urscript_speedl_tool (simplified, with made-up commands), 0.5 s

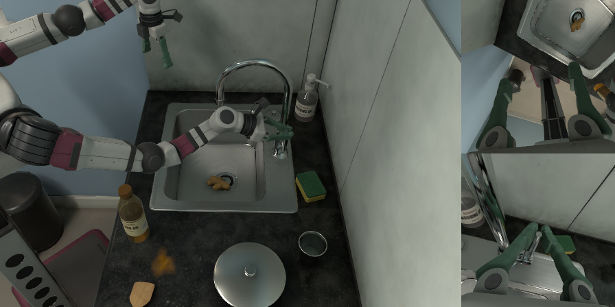R 182 858 858, 93 34 10, 8 7 -99, 4. L -226 726 1065, 0 100 0, 69 0 -73, 100. Camera 1857, 1 74 67, 100 -1 0

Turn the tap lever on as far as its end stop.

right: speedl(in_tool([-0.023, -0.005, -0.046, -0.08, 0.13, 0.01]), a=5)
right: rq_move(254)
left: speedl(in_tool([0.005, 0.003, 0.004, 0.01, -0.01, 0.00]), a=5)
left: rq_move(0)
